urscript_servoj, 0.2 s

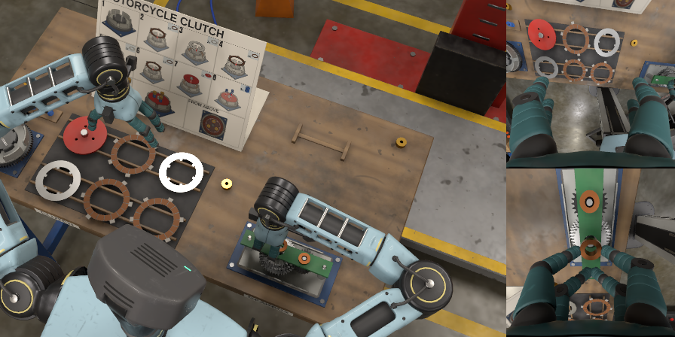R joints 90 50 -85 130 -88 93 85, 354 -134 115, 0 1 -100, -99 11 0, 24, tips 18 -20 131, 19 21 131, -19 7 131, -19 -4 131. L joints 127 47 -97 99 -62 105 -36, 432 200 308, 0 0 -100, 0 -100 0, 112, tips 19 66 131, 19 -66 131, -19 -66 131, -19 66 131. Torso joints 687. Base. Camera -135 -223 1466, 43 12 -90, 29 -96 1
servoj([1.5631, 0.8776, -1.4876, 2.2607, -1.5275, 1.6269, 1.4908]) # right
rq_move(200) # right
set_thumb([0.018, -0.020, 0.131]) # right
set_index([0.019, 0.021, 0.131]) # right
set_middle([-0.019, 0.007, 0.131]) # right
set_ring([-0.019, -0.004, 0.131]) # right
servoj([2.2082, 0.8286, -1.6945, 1.7277, -1.0877, 1.8392, -0.6308]) # left
rq_move(0) # left
set_thumb([0.019, 0.066, 0.131]) # left
set_index([0.019, -0.066, 0.131]) # left
set_middle([-0.019, -0.066, 0.131]) # left
set_ring([-0.019, 0.066, 0.131]) # left
set_torso([0.687])
set_base([0.000, 0.000, 0.0000])

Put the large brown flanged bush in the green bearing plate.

servoj([1.5529, 0.8770, -1.4969, 2.2578, -1.5435, 1.6176, 1.4875]) # right
rq_move(233) # right
set_thumb([0.018, -0.011, 0.128]) # right
set_index([0.019, 0.008, 0.127]) # right
set_middle([-0.019, -0.005, 0.125]) # right
set_ring([-0.019, 0.009, 0.125]) # right
set_base([0.000, 0.000, 0.0001])
